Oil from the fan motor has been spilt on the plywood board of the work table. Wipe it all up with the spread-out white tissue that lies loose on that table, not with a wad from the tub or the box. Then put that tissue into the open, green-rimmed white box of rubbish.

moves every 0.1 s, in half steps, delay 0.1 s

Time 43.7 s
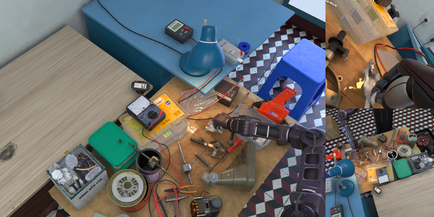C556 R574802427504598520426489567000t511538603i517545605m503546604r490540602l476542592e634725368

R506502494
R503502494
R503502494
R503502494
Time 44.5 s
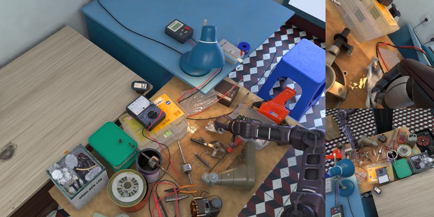C556 R575803425504598520426489567000t511538603i517545605m503546604r490540602l476542592e635725367

hold
hold
hold
R500500497501502499500
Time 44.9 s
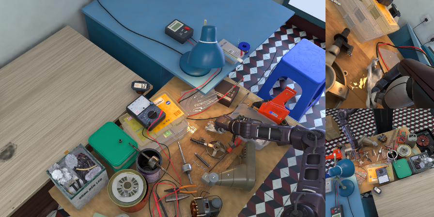C556 R575803425504598520426489567000t511538603i517545605m503546604r490540602l476542592e635725367

R500500497503502497500
R500500497504500496500
R501502496504500496500
R500502494504500496500
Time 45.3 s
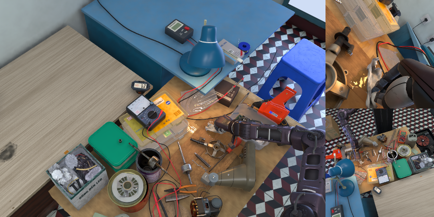C556 R575803425506597521426490567000t511538603i517545606m503546604r490540602l476542592e635725367

R500500494506500497500
R499500496506500497500
hold
R500500497503502497500
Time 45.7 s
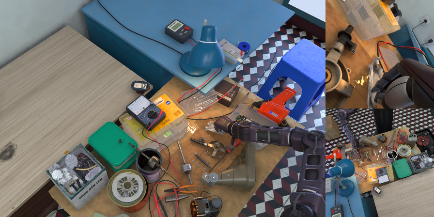C556 R576803424508597525426489567000t511538603i517545606m503546604r490540602l476542592e635725367

R501500496504502496500
R500502494504500496500
R500502494504500496500
hold
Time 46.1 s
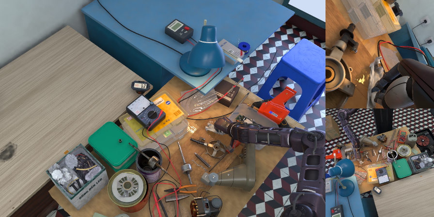C556 R576804424510596527426489567000t511538603i517545606m503546604r490540602l476542592e635726367

R499500496504500496500
R501500496504500496500
R500500494
R501500496503502497500e497494503
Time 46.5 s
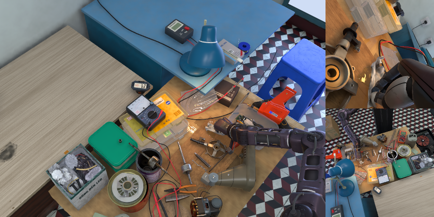C556 R576804423513595529426490567000t511538603i517545606m503546604r490540602l476542592e635726367

R500500494
R501498496
R503498494
R501498496501500499500
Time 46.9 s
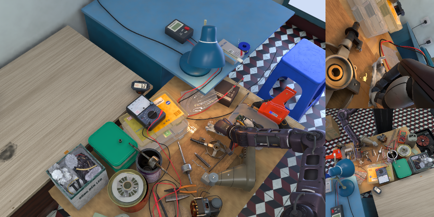C556 R576804423514594530427490567000t511538602i517545606m503546604r490540602l476542592e635726367

R500498494
R500498494501500499500
R503498494501500499500
R503498494
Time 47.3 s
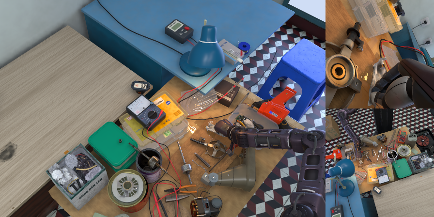C556 R577804422515594531427490567000t511538602i517545606m503546604r490540602l476542592e635725367

R501500496501500499500
R500500494
R500500494501500499500
R503498494
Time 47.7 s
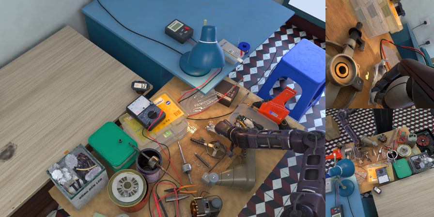C556 R577804421516594531427490567000t511538602i517545606m503546604r490540602l476542592e636725367

R503498494501500499500
hold
R500498494503500497500
R500498494
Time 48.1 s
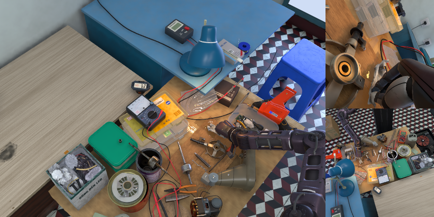C556 R578804421516593532427490567000t511538602i517545606m503546604r490540602l476542592e636725366

R500498494
R501500496
R501500493503500500500
R501498493
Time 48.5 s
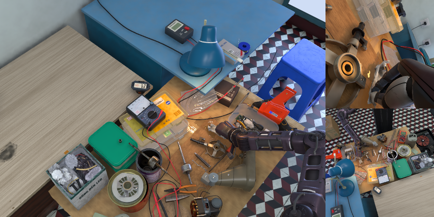C556 R578804420517593533426490567000t511538602i517545606m503546604r490540602l476542592e637725366

R500498494501500499500
hold
hold
hold
